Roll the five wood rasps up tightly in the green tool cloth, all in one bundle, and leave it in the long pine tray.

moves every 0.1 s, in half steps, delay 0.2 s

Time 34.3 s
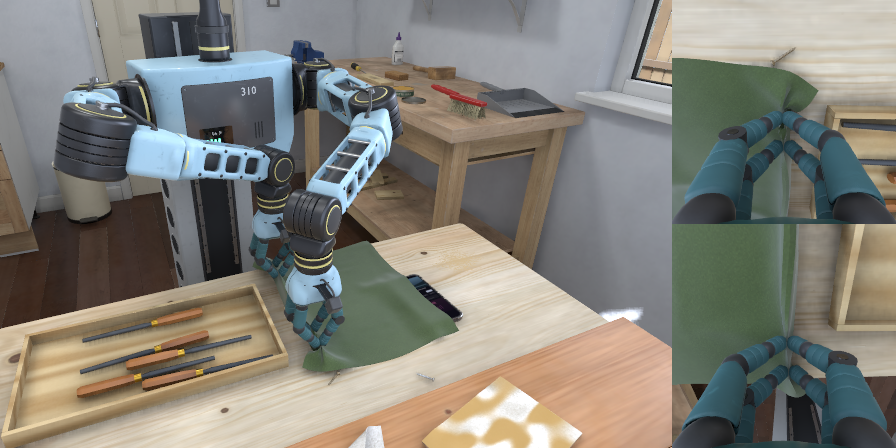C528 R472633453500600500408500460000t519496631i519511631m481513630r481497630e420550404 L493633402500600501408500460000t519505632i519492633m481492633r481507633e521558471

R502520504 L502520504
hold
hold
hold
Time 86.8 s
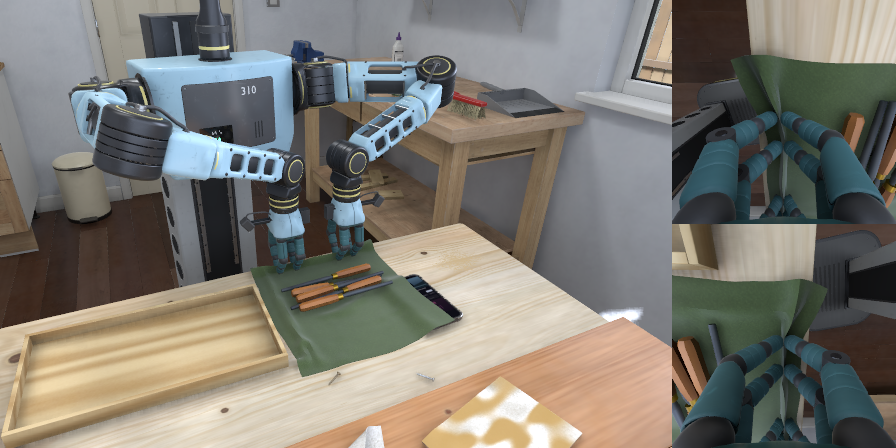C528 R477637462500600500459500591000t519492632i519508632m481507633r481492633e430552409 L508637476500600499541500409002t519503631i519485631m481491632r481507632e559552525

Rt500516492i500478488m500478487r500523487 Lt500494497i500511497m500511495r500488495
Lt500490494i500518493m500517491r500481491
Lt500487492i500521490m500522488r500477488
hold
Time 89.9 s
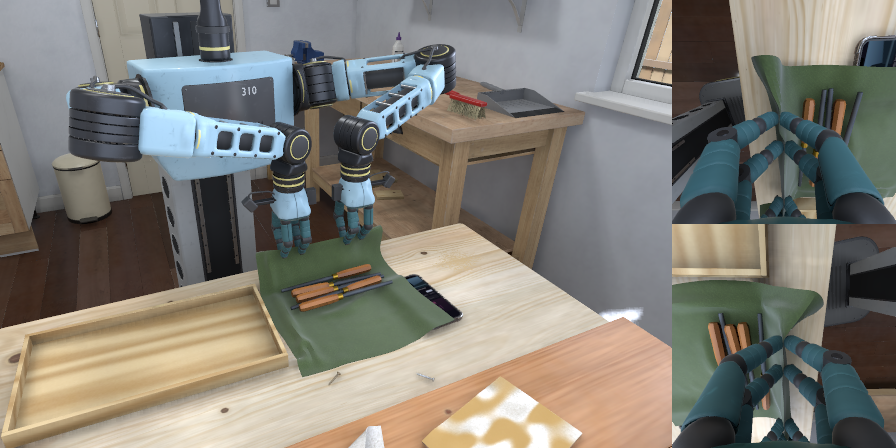C528 R481620452500600501459500591000t519493632i519508632m481507632r481492632e423545406 L513620466500600500541500409000t518501631i519487631m481492632r481507632e558545524

R539500409 L539500409
R536514415 L536512415
R531526426 L533526426
R530536430 L530534432
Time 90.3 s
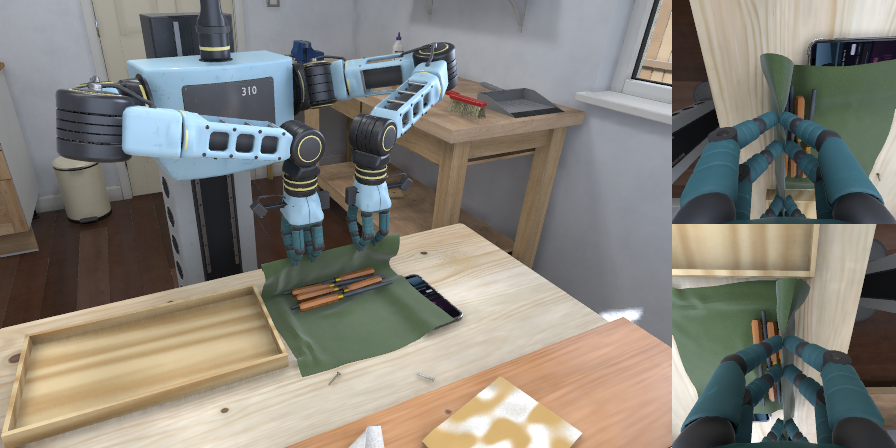C528 R488617438500600501459499591000t519493632i519508632m481507632r481492632e420545405 L519617452499600501541501409000t518501631i519487631m481492632r481507632e556543516

R525542441 L527542440
R522546447 L524546447
R519546455 L519548455
R516548464 L516548464
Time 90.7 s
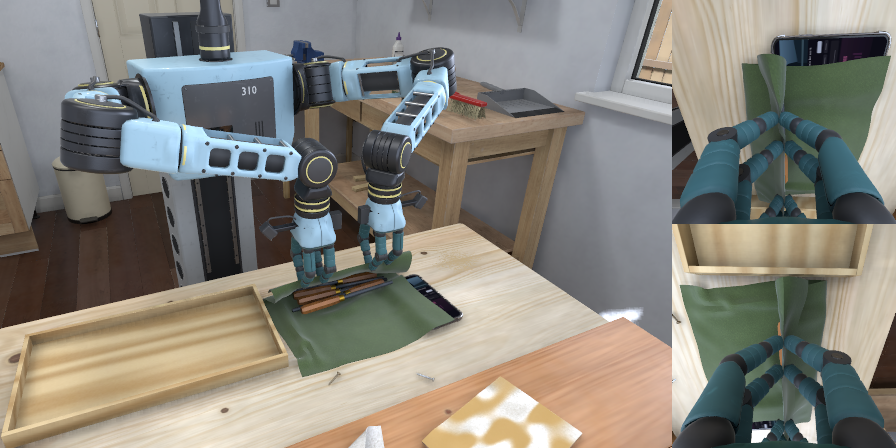C528 R493622426500600501459499591000t519493632i519508632m481507632r481492632e421549405 L524622440499600501541501409000t518501631i519487631m481492632r481507632e554545507

R511546473 L511548473
R506546483 L508544483
R503542492 L503542492
R500536498 L500536500
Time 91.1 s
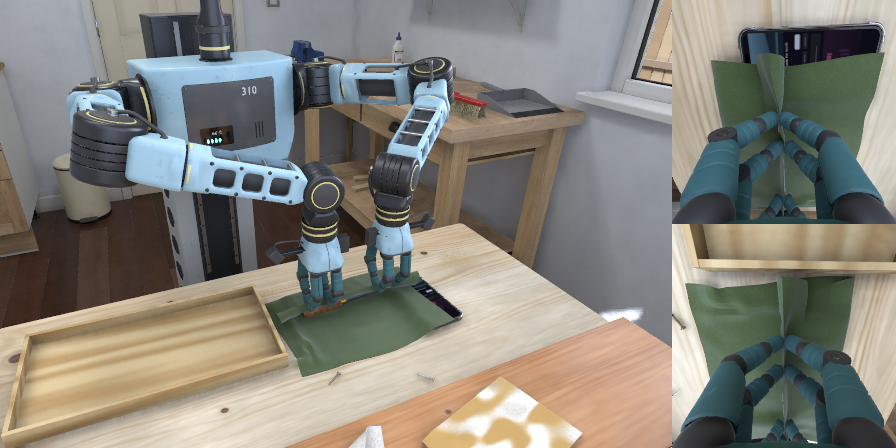C528 R496629420500600501459499591000t519493632i519508632m481507632r481492632e423553405 L527629434499600501541501409000t518501631i519487631m481492632r481507632e552550502

R498524502 L498526502
hold
hold
hold
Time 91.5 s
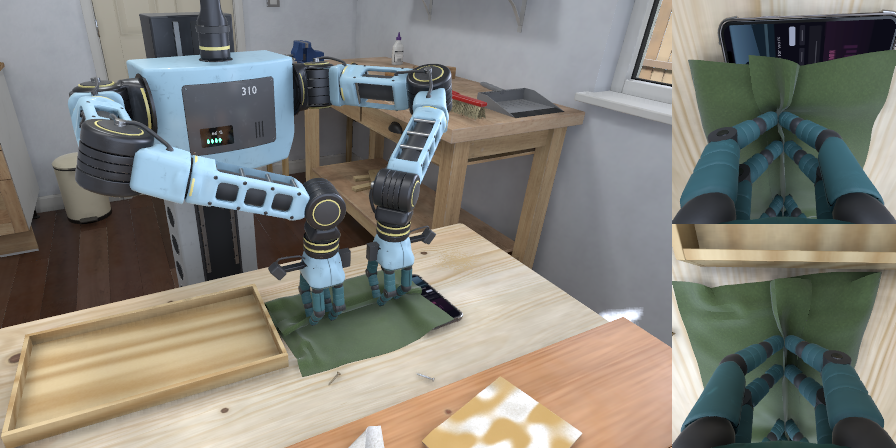C528 R496635418500600501459499591000t519493632i519508632m481507632r481492632e424557406 L528635433500600501541501409000t518501631i519487631m481492632r481507632e551553500

hold
L498500502
hold
Rr500522488
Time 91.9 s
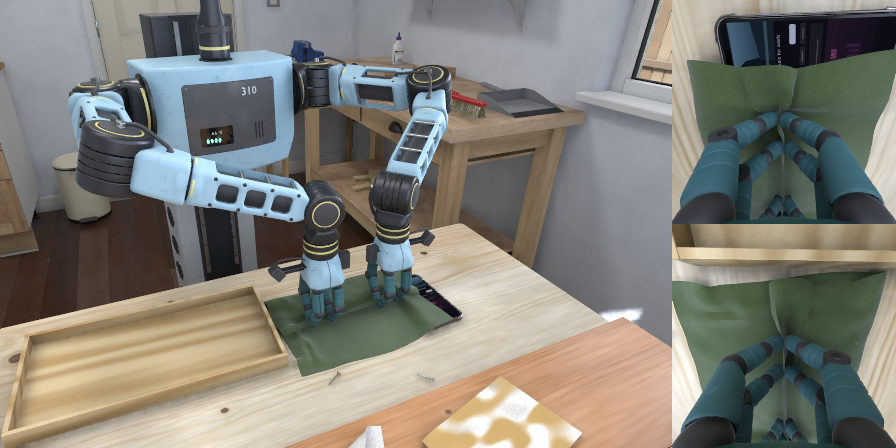C528 R496636419500600501459500591000t519493632i519508632m481507632r481492632e424557406 L528636433500600500541500409000t518501631i519487631m481492632r481507632e551553500

Rt500513494i500482491m500482490r500518490 Lt500491495i500517493m500518491r500482491
Rt500504497i500493496m500493495r500507495 L500498502t500501498i500509497m500507496r500493496
R500498498t500495499i500504499m500505499r500496499 L500496500t500511500i500501500m500496499r500505499
R500498496t500493499i500507499m500508499r500493499 L502496496t500513500i500498500m500493499r500508499
R501496494t500492500i500508500m500509500r500492500 L501496494t500512501m500492500r500509500
R501494494t500495500m500506500r500494500 L501494492t500506500m500494500r500506500
R501482494t500498500r500498500 L501484494t500501500m500498500r500502500
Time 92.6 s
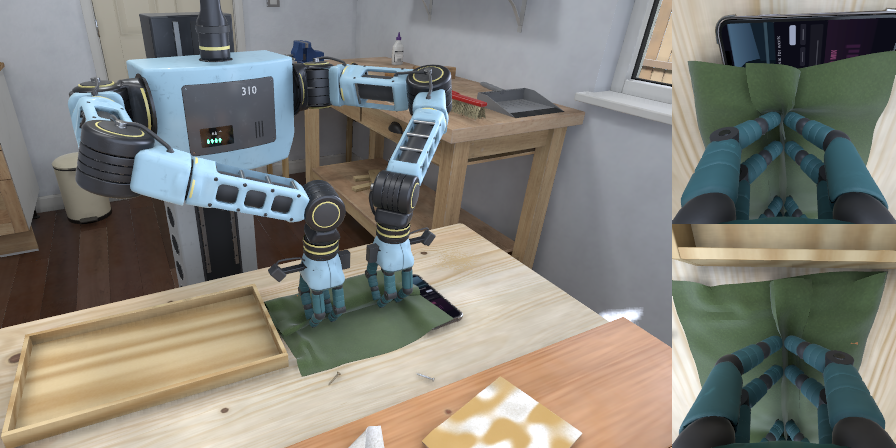C528 R496636418500600500459500591004t519490631i519509631m481510631r481490631e424557406 L528636433500600500541500409005t518509631i519488630m481490631r481510631e551553500

R501468494i500501500 L501468492
R505456487 L505456487
R508452481m500499500 L508450481
R517460458 L517460460
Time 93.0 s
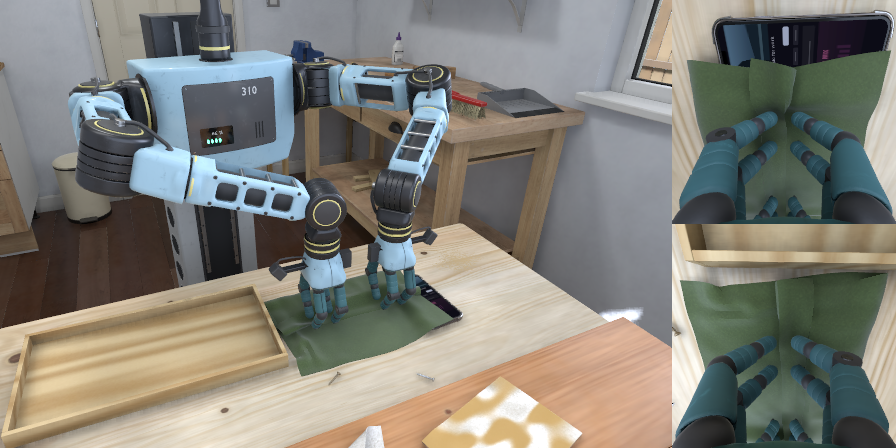C528 R497634417500600500459500591014t519485631i519515631m481515631r481485631e424556406 L529634431500600500541500409013t518515631i519485631m481485631r481515631e551552500

R528474434 L529474436
R538488415 L538488415
R543496404 L541494404
R533498424 L533496422
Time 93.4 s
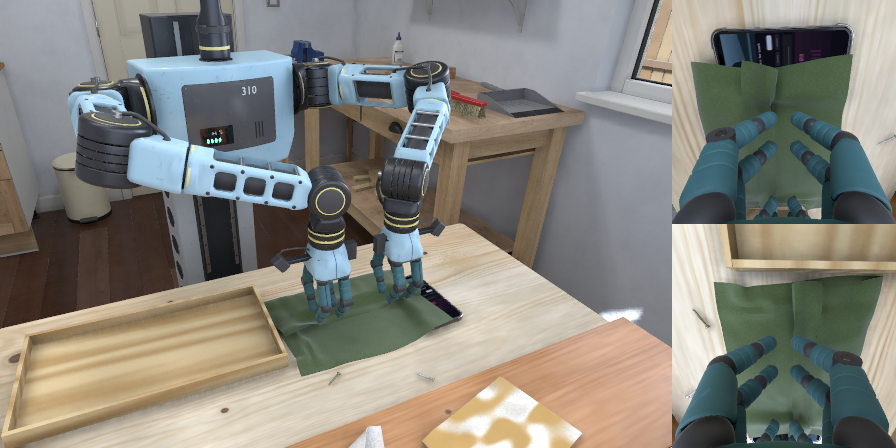C528 R499627412500600501459500591014t519485631i519515631m481515631r481485631e425554406 L531627426500600500541501409013t518514631i519485631m481485631r481515631e549551497

R519498453 L519498453
hold
R502498496
hold
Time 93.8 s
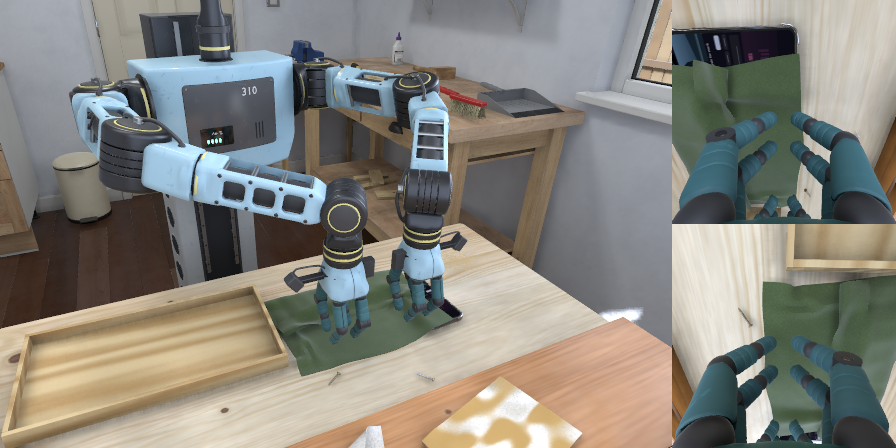C528 R505627399500600501459499591014t519485631i519515631m481514631r481485631e431556409 L537627413499600501541502409013t518514631i519485631m481485631r481515631e542554487

hold
R498518504t500497500i500503500m500504500r500497500 L495518507t500503500i500497500m500497500r500503500
R497536508t500494500i500506500m500507500r500493500 L491536511t500507500i500493500m500493500r500507500
R495548513t500494500i500506500 L488550516m500494500
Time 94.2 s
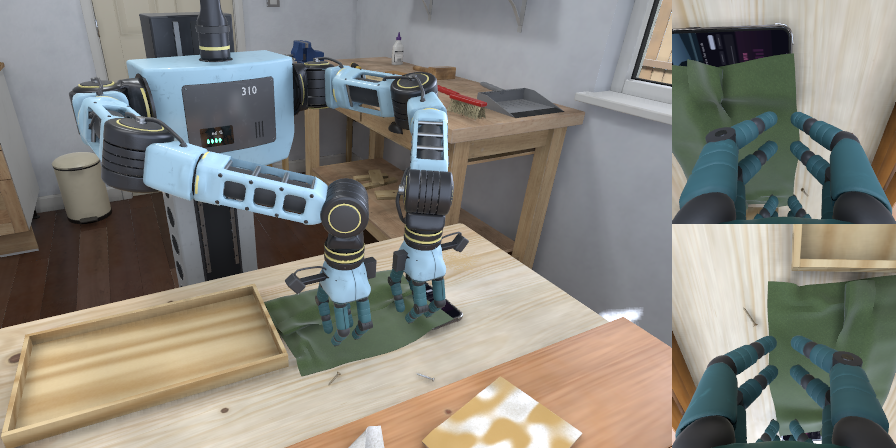C528 R506627398500600501459499591014t519485631i519515631m481514631r481485631e431557409 L537627412500600500541500409013t518514631i519485631m481485631r481515631e542554487

R495550513 L490550513
R497544508 L491544511r500502500
R497534506 L495534507
R496522502 L497520504
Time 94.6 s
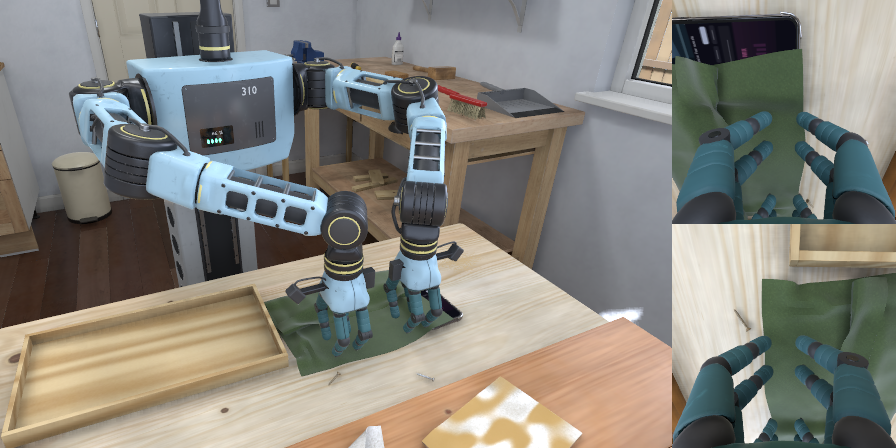C528 R505633399500600500459500591025t519479631i519520631m481521631r481479631e431560410 L536633414500600500541500409026t518521631i519479631m481479631r481521631e542557487

L498510502
hold
hold
hold
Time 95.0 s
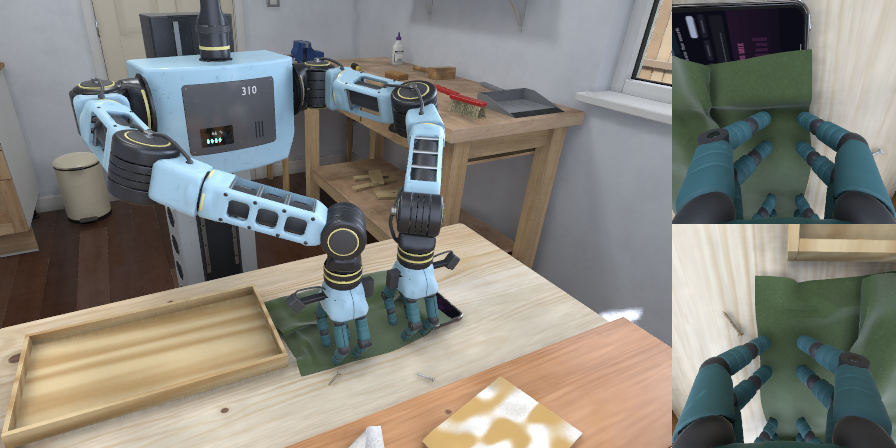C528 R505637400500600500459500591027t519479631i519521631m481521631r481479631e432562410 L535637414500600500541500409027t518521631i519478631m481479631r481522631e542558487

Rt500504500i500496500m500496500r500504500 Lt500496500i500504500m500504500r500496500
R498504502 L500504502
Lt500496500i500504500m500504500r500496500
R500504502t500504500i500496500m500496500r500504500 Lt500496500i500504500m500504500r500496500
Rt500504500i500496500m500496500r500504500 Lt500496500i500504500m500504500r500496500
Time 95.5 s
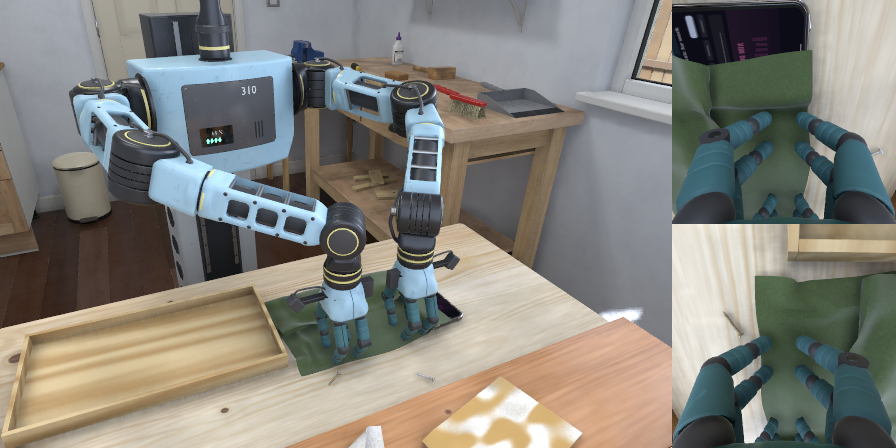C528 R505637400500600500459500591023t519481631i519519631m481519631r481480631e432562410 L535637414500600500541500409023t518519631i519480631m481481631r481520631e542559487

Ri500496500m500496500 Lt500496500i500504500m500504500r500496500
Rt500504500i500496500m500496500r500504500 Lt500496500i500504500m500504500r500496500
Ri500496500m500496500r500504500 Lt500496500i500504500m500504500r500496500
Rt500503501i500496501m500496501 Lt500496500i500504500m500504500
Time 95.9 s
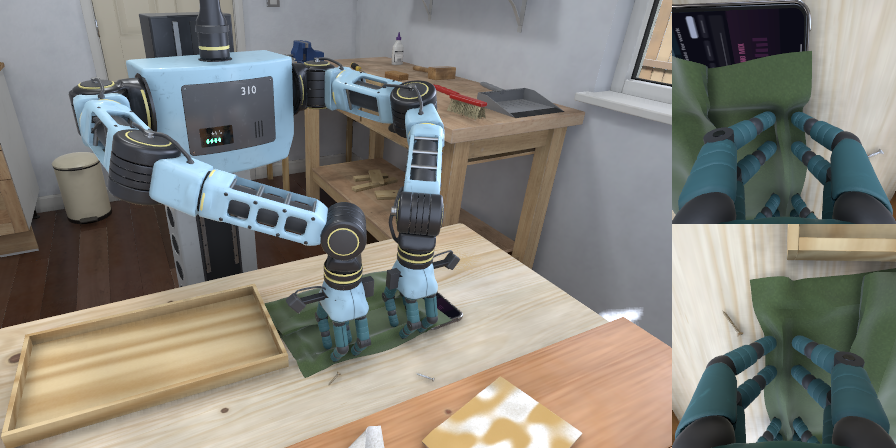C528 R505637400500600500459500591014t519485630i519516631m481515631r481485631e432562411 L535637414500600500541500409015t518514631i519484631m481484631r481516631e542559487

Rt500503501i500501501m500496501r500504501 Lt500496500i500499500m500499500r500496500
Rt500504500m500496500 Lt500496500
R498506500t500505500m500494500r500504500 Lt500496500r500496500
Rt500505500i500502500m500494500r500505500 Lt500496501r500496501
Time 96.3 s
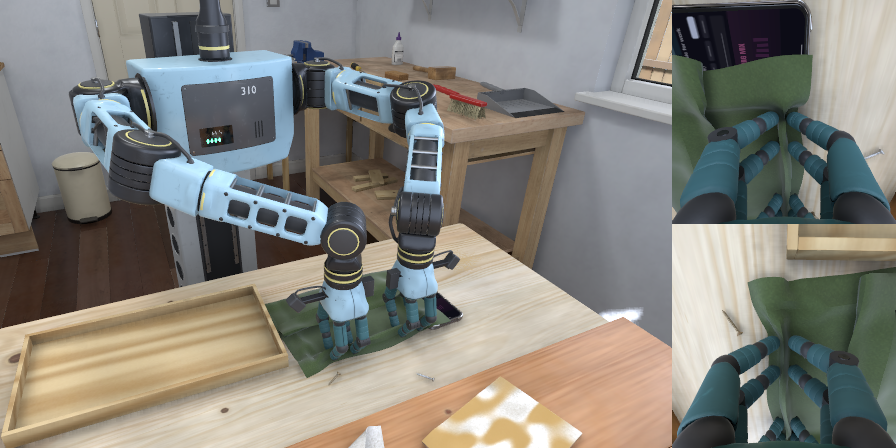C528 R505637400500600500459500591007t519489631i519512631m481512631r481488631e432562411 L535637415500600500541500409007t518510631i519487631m481487631r481512631e542559487

Rt500504500r500505500 Lt500497501
Rt500504500m500494500r500505500 Lt500496501r500496501
Rt500505500m500499500r500506500 Lt500495500r500496500
Rm500499499r500502499 Lr500495500
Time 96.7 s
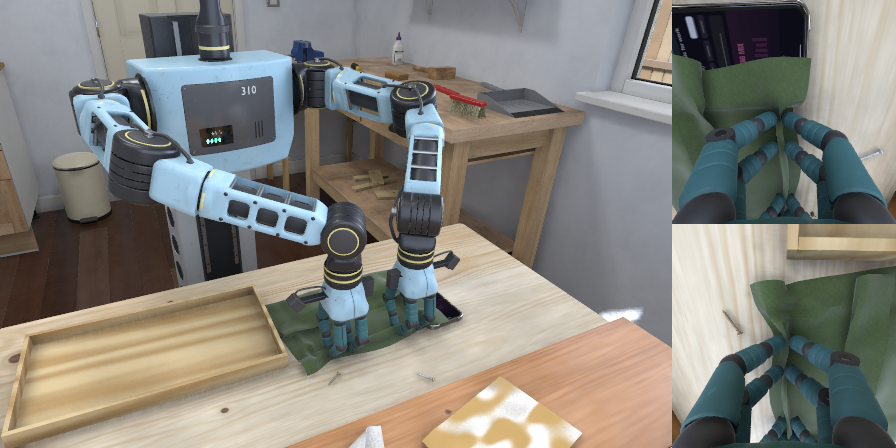C528 R505637400501600501459500591003t519494631i519514631m481508632r481492631e432562410 L535637414500600500541500409004t518505631i519485631m481486631r481507631e542559487

Rt500504498i500492497m500490496r500509496 Lr500495500
Rt500507496i500484494m500482492r500516492 Lt500498499i500505499m500505499r500496498
Rt500511493i500478490m500476488r500522488 Lt500493496i500513495m500512495r500490494
Lt500488494i500520492m500519492r500484490
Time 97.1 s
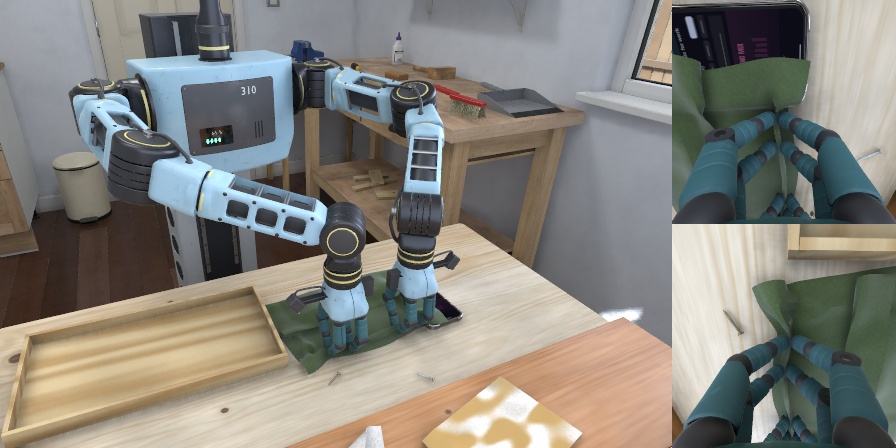C528 R506637400501600501459500591000t519499631i519515631m481508632r481493632e432562410 L535637414500600500541500409000t518500631i519484631m481485631r481502631e542559487

Lt500488493i500520491m500519491
Lm500519492r500483490
hold
hold
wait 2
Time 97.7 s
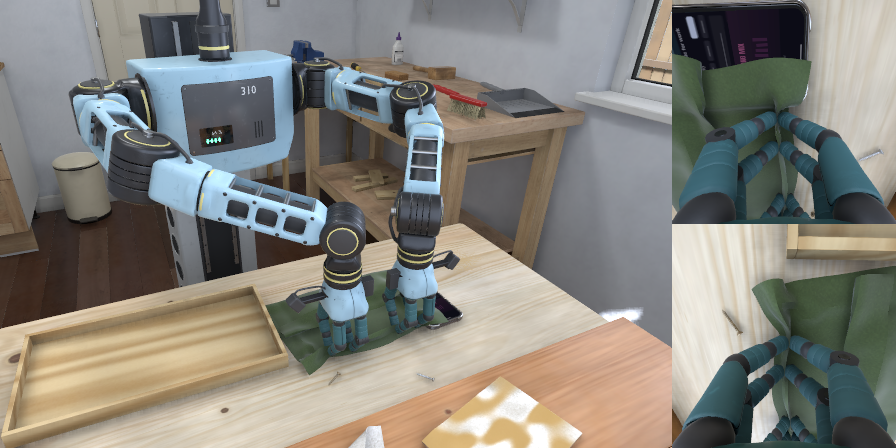C528 R506637400501600501459500591000t519498630i519512631m481508632r481493631e432562410 L535637414500600500541500409000t518501631i519485631m481487630r481502630e542559487

Ri500480491
hold
hold
R496502500 L498500502
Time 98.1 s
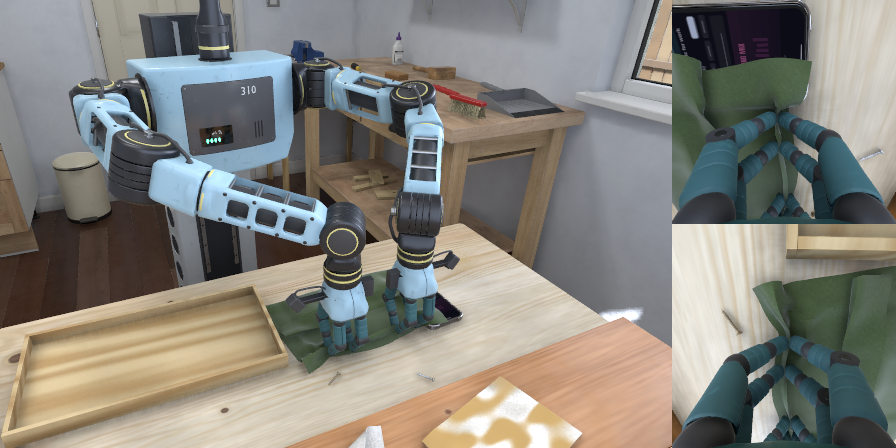C528 R505637400501600501459499591000t519498630i519512631m481507632r481493632e432562410 L535637415500600500541500409000t518501631i519485631m481487630r481502630e542559487

R496492502 L498490504
R495482505 L497480506e504480503
R495474505 L495472509e507480505
R493472507 L493472509e505482507
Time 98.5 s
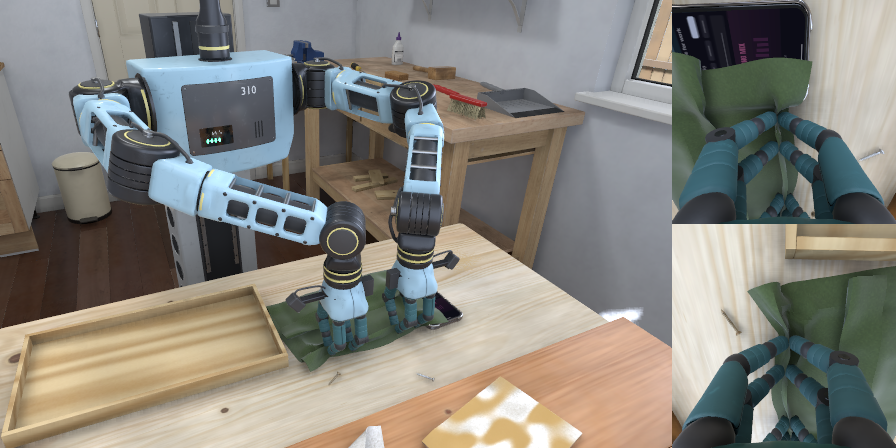C528 R505637400500600501459499591000t519498630i519512631m481508632r481494631e432562410 L535637415500600500541500409000t518501631i519485631m481487630r481502630e542559487

L495480507e502492504
Le498494500
hold
hold
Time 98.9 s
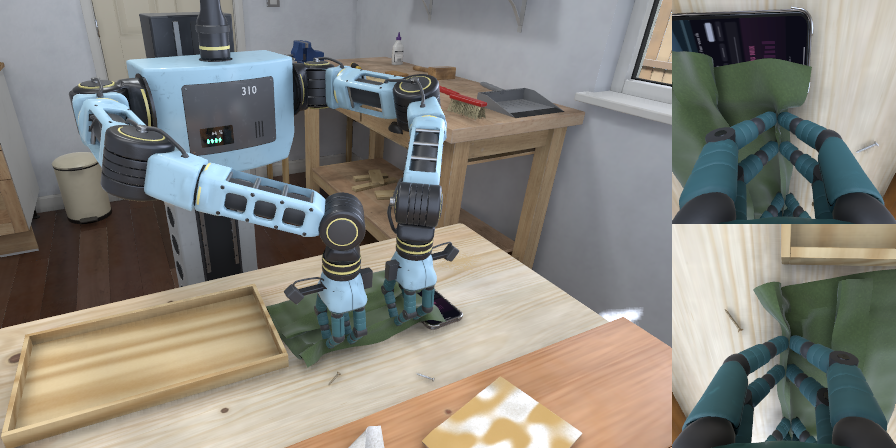C528 R505633401500600500459500591000t519498630i519512631m481508633r481494631e430559409 L535633416500600500541500409000t518501631i519485631m481487630r481502630e543555488

R498496502
hold
hold
hold
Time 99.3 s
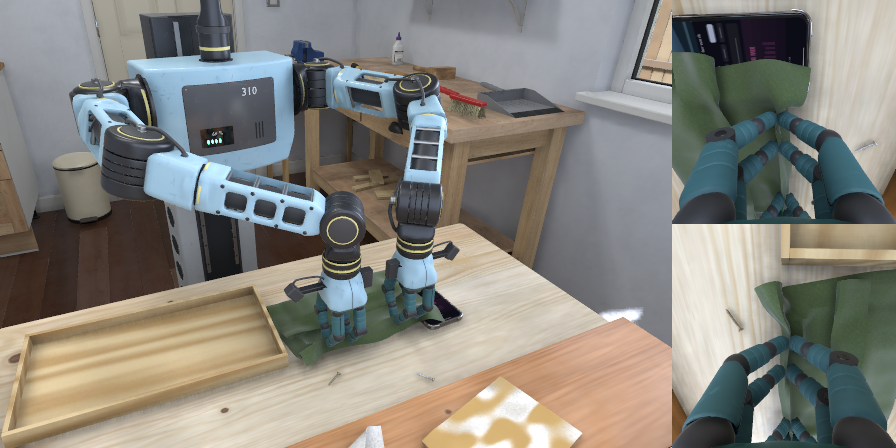C528 R505633401500600500459500591000t519498630i519512631m481508633r481494631e430559409 L535633416500600500541500409000t518501631i519485631m481487630r481502630e543555488

hold
hold
hold
hold
